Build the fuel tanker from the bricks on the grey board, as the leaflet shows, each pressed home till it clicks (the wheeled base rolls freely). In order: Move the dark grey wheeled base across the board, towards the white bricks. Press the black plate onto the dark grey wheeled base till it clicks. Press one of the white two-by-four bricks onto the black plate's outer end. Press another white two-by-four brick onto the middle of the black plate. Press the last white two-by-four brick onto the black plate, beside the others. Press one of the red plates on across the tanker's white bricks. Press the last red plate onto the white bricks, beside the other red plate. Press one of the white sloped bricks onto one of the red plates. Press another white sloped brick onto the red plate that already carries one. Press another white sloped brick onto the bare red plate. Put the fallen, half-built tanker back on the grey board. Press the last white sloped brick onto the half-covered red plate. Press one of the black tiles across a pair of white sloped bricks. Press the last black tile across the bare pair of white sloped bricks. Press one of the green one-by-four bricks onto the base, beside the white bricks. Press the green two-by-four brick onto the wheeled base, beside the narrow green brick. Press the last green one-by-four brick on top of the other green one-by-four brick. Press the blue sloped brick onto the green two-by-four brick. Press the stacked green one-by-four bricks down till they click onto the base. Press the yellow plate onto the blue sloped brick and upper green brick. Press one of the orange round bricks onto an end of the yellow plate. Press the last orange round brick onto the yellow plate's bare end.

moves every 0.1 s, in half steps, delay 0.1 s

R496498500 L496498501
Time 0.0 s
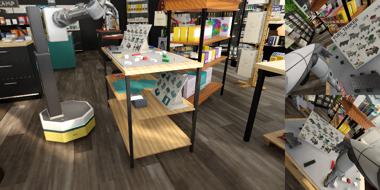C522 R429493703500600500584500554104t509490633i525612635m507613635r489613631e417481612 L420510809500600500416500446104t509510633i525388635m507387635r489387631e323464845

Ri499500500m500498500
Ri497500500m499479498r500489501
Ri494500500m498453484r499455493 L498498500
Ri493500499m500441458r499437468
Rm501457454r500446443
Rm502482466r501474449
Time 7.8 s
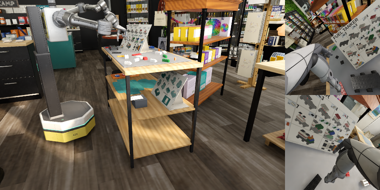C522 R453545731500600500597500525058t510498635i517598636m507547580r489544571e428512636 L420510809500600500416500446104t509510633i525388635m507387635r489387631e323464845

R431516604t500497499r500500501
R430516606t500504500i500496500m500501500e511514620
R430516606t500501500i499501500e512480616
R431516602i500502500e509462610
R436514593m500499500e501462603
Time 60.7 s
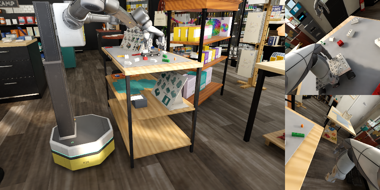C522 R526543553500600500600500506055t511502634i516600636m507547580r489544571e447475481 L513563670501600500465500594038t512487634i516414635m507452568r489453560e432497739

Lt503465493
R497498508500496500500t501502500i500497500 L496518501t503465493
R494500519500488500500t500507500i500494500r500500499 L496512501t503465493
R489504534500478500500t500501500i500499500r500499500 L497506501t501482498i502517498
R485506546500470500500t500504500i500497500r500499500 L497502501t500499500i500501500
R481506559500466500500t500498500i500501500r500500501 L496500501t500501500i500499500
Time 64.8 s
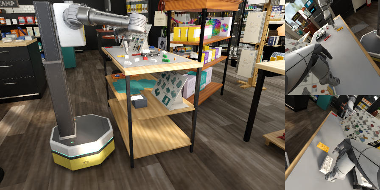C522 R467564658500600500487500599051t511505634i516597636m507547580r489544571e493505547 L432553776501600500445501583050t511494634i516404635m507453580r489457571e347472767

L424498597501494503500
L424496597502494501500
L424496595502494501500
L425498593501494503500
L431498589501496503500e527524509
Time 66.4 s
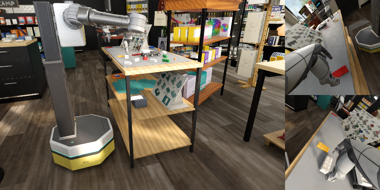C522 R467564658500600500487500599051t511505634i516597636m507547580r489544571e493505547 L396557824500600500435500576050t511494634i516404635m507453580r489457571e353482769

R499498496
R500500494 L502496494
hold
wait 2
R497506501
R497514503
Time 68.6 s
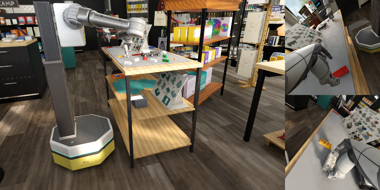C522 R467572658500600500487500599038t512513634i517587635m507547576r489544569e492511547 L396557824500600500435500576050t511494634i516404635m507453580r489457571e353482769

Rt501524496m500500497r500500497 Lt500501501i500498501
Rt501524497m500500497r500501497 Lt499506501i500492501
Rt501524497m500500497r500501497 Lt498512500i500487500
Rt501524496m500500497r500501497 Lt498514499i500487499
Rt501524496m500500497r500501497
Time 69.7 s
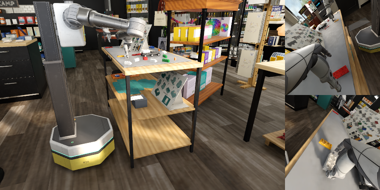C522 R467572658500600500487500599038t513514634i516587635m507548568r489546561e492511547 L396557824500600500435500576073t509510633i516390635m507453580r489457571e353482769

R512472502500498500500t501524496 L499528497t502490500i500510500
R525466506500496500500t501524496 L499534496t502491500i500510500
R541464509500494500500t501524496 L499530496t502491497i500509497
R553462513500494500500t501524496 L501522498t502491494i500509494
R566460518500494500500t500524496 L499510497t503490491i500510491
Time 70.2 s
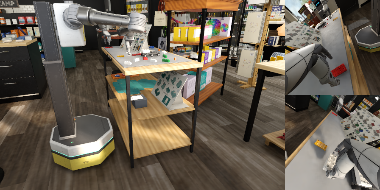C522 R472565659500600500485500599038t513514634i516587635m507548568r489546561e493503548 L396564824500600500435500576049t511494634i516405635m507453580r489457571e354486769

R577456521500494500500t500524496 L499502496t503490490i500510490
R589454523500492500500t500524496 Lt502490494i500510494
R597458526500492500500t500524496 Lt502491497i501509497
R599468526500494500500t500524496 Lt501493499i500503499
R595478525500494500500t500524496 Li501504500
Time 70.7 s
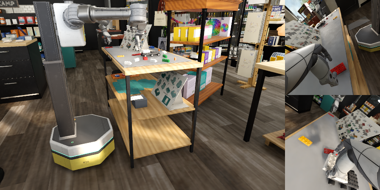C522 R494554666499600500478500598038t513513634i516587635m507548568r489546561e495490555 L397566824500600500435500576025t515478623i517421624m507453580r489457571e355487769

R583488523501492498500t500524496 Lt498506503i500503499
R572496519501492498500t500524496e500508552 Lt499499502i502511497m500500498r500500498
R560502516499494497500t500524496 Lt500503499i500501500m499500500r500499500
R549504512499494497500t500524496i503477496 Lt500499498r500500501
R528514505501494498500t500524496 Lt500500499r500500501
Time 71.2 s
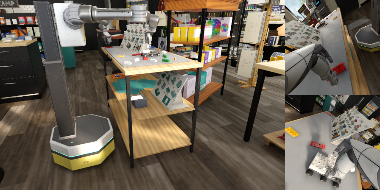C522 R515551672499600500472500596038t513513634i516587635m507548568r489546561e495491567 L397566824500600500435500576020t515477624i518429622m507453579r489457570e355487769

R513518500501496498500t500524496 Lt500498499i500499500m500500501
Rt500524496 Lt501491498i501508497m500500499r500500498
R499502497t500524496 Lt501498500i500499500m500500501r499500500
R497498497t500524496 Lt500498500i500501500r500500501
Rt500524496 Li499496502m500500501r500500501
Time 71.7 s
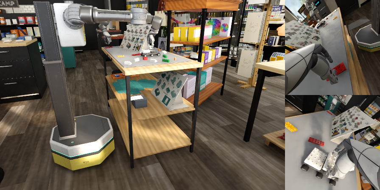C522 R520555673499600499469501595038t513514634i518587635m507548568r489546561e495495571 L397566824500600500435500576015t516473621i518429622m506453579r489456570e355487769

R499498497t500524496
R503504499t500524496
R504510501t500524496 Li500499500
R502516501t500524496
R499518497t500524496
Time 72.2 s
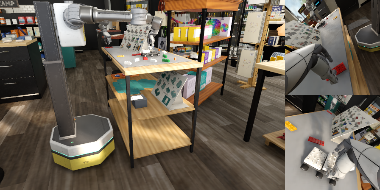C522 R521556674500600499469501595038t513513634i518587635m507548568r489546561e495495572 L397566824500600500435500576017t516473622i517426624m506453580r489457571e355487769

R495516496t500524496
R495512496t500524496
R495508496t500524496
R497504497t500524496
R497502497t501524496
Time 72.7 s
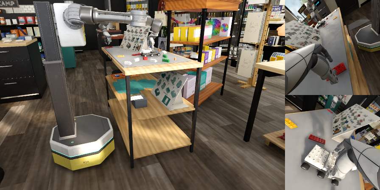C522 R520560674500600499469501595038t513514634i518587635m507548568r489546561e495498572 L397566824500600500435500576018t516473622i517425624m506453580r489457571e355487769

Rt501524496
R499502497t501524496
R499502497t501524496
R499504497t501524496i501477496
R499504497t501524496
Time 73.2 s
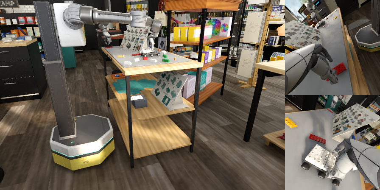C522 R520561674500600499469501595038t513514634i518587635m507548568r489546561e494499572 L397566824500600500435500576018t516473622i517425624m506453580r489457571e355487769

Rt501524496
Rt501524496
Rt501524496
Rt501524496
R497502497t501524496
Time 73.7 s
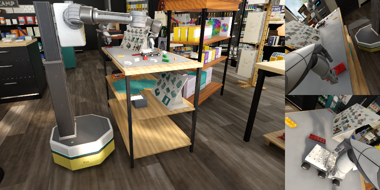C522 R520562674500600499469501595038t513513634i517587635m507548568r489546561e494499572 L397566824500600500435500576018t516473622i517425624m506453580r489457571e355487769

R497504497t502528495i502473495
R497510497t502534493i503467493
R499516497t502535492i503466492
R499522497t503535492
R499524497t503536492
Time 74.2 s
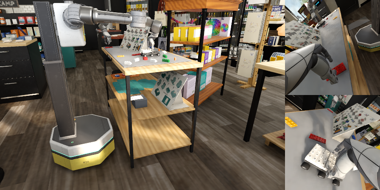C522 R520562674500600499469501595038t513513634i517587635m507548568r489546561e494500572 L396566824500600500435500576018t516473622i517425624m506453580r489457571e355487769

R497522497500498500500t503535492
Rt503536492
R497522495499500502500t503536492
Rt503536493
R497520495t503536493
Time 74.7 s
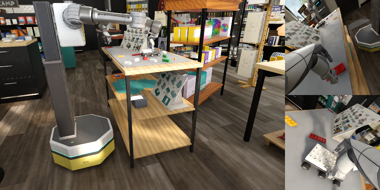C522 R520563674501600500468500595038t512513633i517586635m507548568r489546561e494500573 L396566824500600500435500576018t516473622i517425624m506453580r489457571e355488770

R497514497t503536493e499502508
R499508497t502527496i502475496
R499504497t501509499i501491499
R497500497t500500499i500501500
R497498497t500499500
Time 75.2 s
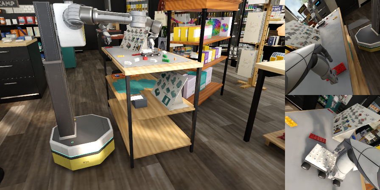C522 R521563674500600500468500595039t512512634i517586635m507548568r489546561e494499573 L397566824500600500435500576018t516473622i517425624m506453580r489457571e355488769

Ri500501500
R497496497
Rt500498500i500503500
Rt499495500i500508500m500499504r500499503
Rt499494500i500508500m500499506r500499506
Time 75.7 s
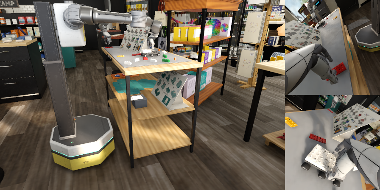C522 R520562674500600499468500595043t512510633i517589635m507548568r489546561e494499572 L397566824500600500435500576018t516473622i517425624m506453580r489457571e355487769

R499496497t500497500i500505500m500500507r500499506
Ri500501500m500500507r500499506
Rt500501500m500500506r500499505
Rm500499505r500499504
hold
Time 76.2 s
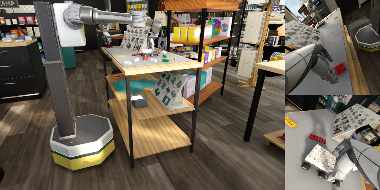C522 R520562674500600499468500595050t511505633i517596635m507547577r489544569e494499572 L397566824500600500435500576018t516473622i517425624m506453580r489457571e355487769

Rm500500501
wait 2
L499506497
L499516497
L499526497
L499528497
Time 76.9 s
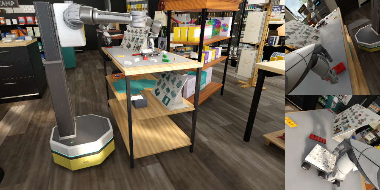C522 R520562674500600499468500595050t511506633i517596635m507547580r489544571e494499572 L397568824500600500435500576018t516473622i517425624m506453580r489457571e356489770

L499524496
L497516497502502501500t500499501i500502500
L497508497t501496501i501505500
L499502496500500500500t501495500
Lt501495500i500505500
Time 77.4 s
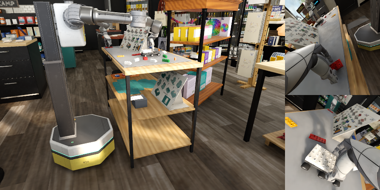C522 R520562674500600499468500595050t511506633i517596635m507547580r489544571e494499572 L396574824500600500436500577016t516472623i518427624m506453580r489457571e358493770

Lt501494500i500505500
Lt501495500i500505500
Lt500499500i500501500
Lt500497499i500504498m500500499r500500499
Lt500493498i501508497m500500497r500500497
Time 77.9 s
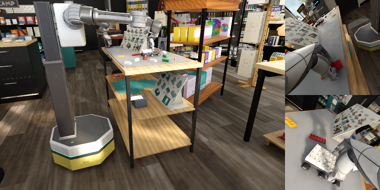C522 R520562674500600499468500595050t511506633i517596635m507547580r489544571e494499572 L397574824500600500435500576006t517465623i518432624m506453580r489457571e358493770

Lt501491497i502509496m500500496r500500497
R497496497 L497496495t500498500i500501500m500500501r500500501
R497484497 L497488495t500496499i500503499m500500501r500500501
R500470494500502500500 L500480494m500500499r500499498
R501460484500510500500 L508474484i501504499m500500497r500500497
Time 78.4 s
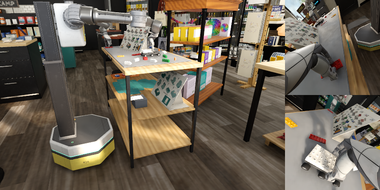C522 R520561674500600499468500595050t511506633i517596635m507547580r489544571e494498572 L397574824500600500435500576005t517464623i518433624m507453578r489457570e357493770

R502460467500522500500 L518476470500502500500m500500497r500500497
R503468440500534500500 L527480456500504500500i501504498m500500497r500500497
R507480416502542501500e500464405 L535486444500506500500
R510486398502544501500 L545488435501506498500
R512486388500546500500 L552488426501506498500t500495498i500505498m500499498r500499499
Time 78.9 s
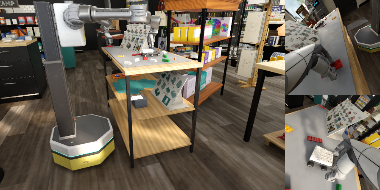C522 R522553662500600499491501600050t511506633i517596635m507547580r489544571e495490556 L402569816499600500437500578005t517464623i519434624m507453574r489456565e351484769

R512488382500546500500 L557490418500506500500t501494498i501506498m500499498r500499498
R510486379500546500500 L564488409t501493498m500500497
R510486379499546502500e462482397 L569488405499504497500t501493498i502507497m500500497r500499497
R512486380499546502500e458484404 L570486403499506497500t501492497i501508496
R512488380500546500500e455488413 L571486401500506500500t501492497i501509496m500499498r500499498
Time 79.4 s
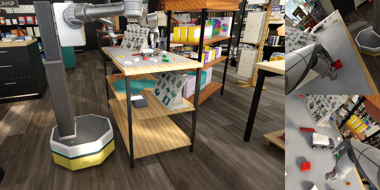C522 R525549631500600500534500594050t511506633i517596635m507547580r489544571e488483525 L419567794500600500441499581005t517464623i519433624m507453570r489455563e347477768

R512486380500546500500 L573486400500506500500t501492497m500499498
R512488382499546502500 L571488401499506497500t501493498i502507497r500499499e530502504
R512486388500546500500 L571488401499504497500t501494498i501507497e534506505
R510490398498546499500 L571488401501504498500t501493498e538514506
R509490408498546499500 L571488401500506500500t501492497i501508496e544522506
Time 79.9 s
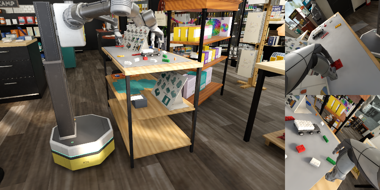C522 R529546600500600501570500571050t511506633i517596635m507547580r489544571e473480502 L439564768500600500446499584005t517464623i519433624m507452568r489453560e352477768

R508490425500546500500 L572486404498506499500t501492497e553520505
R506492439499544502500 L571488401499506497500t501493498e560518503
R505494453497536501500 L571488401t501494498i501506497
R502496467498526499500 L570488403500504500500t501493498i501507497
R500496481500516500500 L570488403500506500500t501492497i502508497
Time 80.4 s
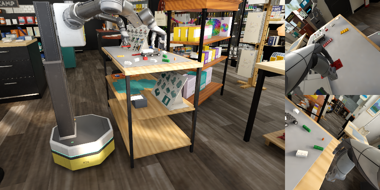C522 R531544581500600500592500538050t511506633i517596635m507547580r489544571e465478493 L458561741500600500450499586005t517464623i518434624m507452568r489453560e366482769

L571488401499506497500t501491497
L571488401499506497500t501491497e587520485
L570488403t501492497e594512478
L570488403501504498500t501492497
L568488402501506498500
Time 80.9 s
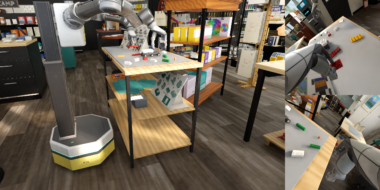C522 R531544579500600500595500531050t511506633i517596635m507547580r489544571e464478493 L478558715499600500454499589005t517464623i519433624m507452568r489453560e389487766

L567490404501506498500
L566490408499506497500e593512455
L562490415499506497500
L555488423
L548490432500504500500
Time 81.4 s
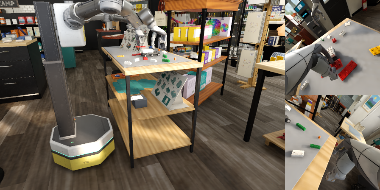C522 R531544579500600500595500532050t511506633i517596635m507547580r489544571e464478493 L495556692499600500459499591005t517464623i519433624m507452568r489453560e413490755

L540494442501506498500
L533498452499506497500
L527502463499504497500t501493498i500508497e538508466
L516510478498504499500t501496499i500505498e527508475
L505516491i500504498m500500502r500501502
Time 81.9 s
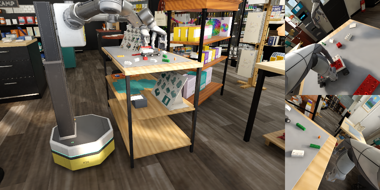C522 R531544578500600500595500532050t511506633i517596635m507547580r489544571e464478492 L507555675499600500463500593005t517464623i519433624m507452568r489453560e427492745

L498512499501502498500m500501503
Lm500501503r500501503
Lm500501502r500501502
hold
hold
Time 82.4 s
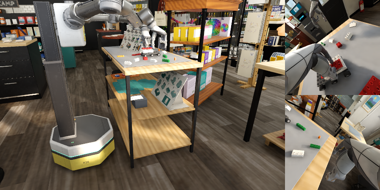C522 R531544578500600500595500532050t511506633i517596635m507547580r489544571e464478492 L508557673500600500465500594005t517464623i518433624m507453571r489455564e428493743

hold
R497498503 L495500503
R496498505 L494500504
hold
hold
L497498501
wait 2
L494500498499498496500
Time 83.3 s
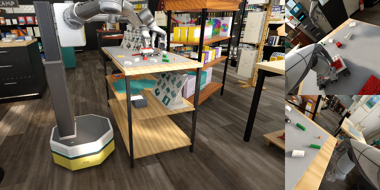C522 R531544579500600500595500532050t511506633i517596635m507547580r489544571e464478493 L508558674500600500465500594005t517464623i518433624m507453571r489455564e428493744

L492502497
L492502499499498497500
L496500501
L497502501
L498504499
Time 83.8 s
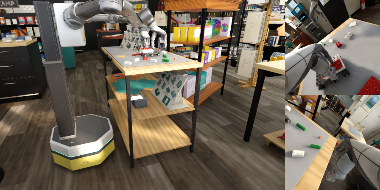C522 R531544579500600500595500532050t511506633i517596635m507547580r489544571e464478493 L507558674502600500464501593005t517464623i518433624m507453571r489455564e427494745

L498506499
L497508501i501505498m500500501
Lt501494498m500499500
L496506501i501506498m500499499r500499499
Lt501493498i501507498m500499498r500499498
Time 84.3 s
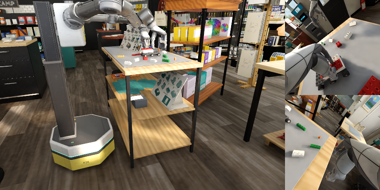C522 R531544579500600500595500532050t511506633i517596635m507547580r489544571e464478493 L508559674502600500464501593005t517464623i518434623m507453572r489455564e427494745

Lt501492497i501508497m500499497r500499497
L497506501t501491497
L497504501t501494498i501505498m500500499r500500499
L497500501t500499500i500501500m500501501r500500501
L496498501t500501500i500499500m500501502
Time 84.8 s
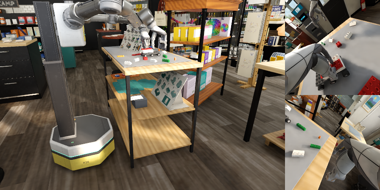C522 R531544579500600500595500532050t511506633i517596635m507547580r489544571e464478493 L508559674502600500464501593006t517465622i518434623m507451568r489454561e427495745

L496496501
Lt500502500i500498500r500500501
L497496501
Lt499504500i499496500m500500503r500501503
Li499497500m500500506r500501505
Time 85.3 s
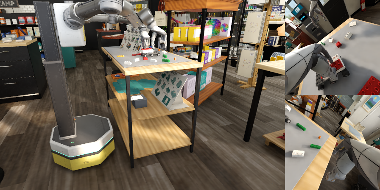C522 R531544579500600500595500532050t511506633i517596635m507547580r489544571e464478493 L507559674502600500464501593008t517466622i518432623m507452570r489454562e427494745

L498496499m500500507r500502507
L498490499501500503500m500500506
L504488501501500504500t500497500i500502500m500501505r500501504
L519492506t501495500i501505500
L527498509t501495500
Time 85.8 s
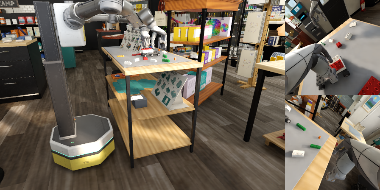C522 R531544579500600500595500532050t511506633i517596635m507547580r489544571e464478493 L508558674500600500464500593012t516469622i518429623m507453579r489456570e428493744

L516500508t501495500i501505500
Lt501495500i500505500
Lt501495500i500505500
L496498501i500505500
Lt500497499i500503499m500499499
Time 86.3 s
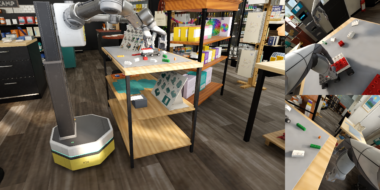C522 R531544579500600500595500532050t511506633i517596635m507547580r489544571e464478493 L512558675500600500464500593000t518461622i519436624m507454580r489456571e430494742

L498500499t500499500i500501500m500499500
L498506499i500501500
L497510501
L497514501
L497518503
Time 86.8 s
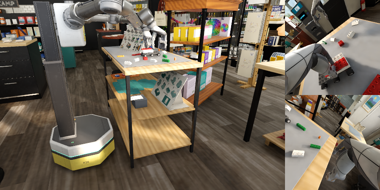C522 R531544579500600500595500532050t511506633i517596635m507547580r489544571e464478493 L512558674500600500464500593000t518459622i519439623m507453580r489456571e430495742

L496522505
L496528505
L497532503t500497500i500502500m500500499r500500499
L497536503t501494499i501505499m500500496r500500497
L497538503t501493499i501505499e501516496
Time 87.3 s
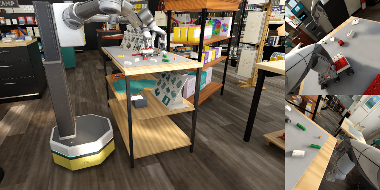C522 R531544579500600500595500532050t511506633i517596635m507547580r489544571e464478493 L512560674501600500464500593000t518459621i519440622m507453580r489456571e430496741

L494540504t500495500m500500497r500500497e504518495
Lt500496500m500500497r500500497e504518495
Lt500496501m500500497r500500497
hold
Lt500496502m500500497r500499497
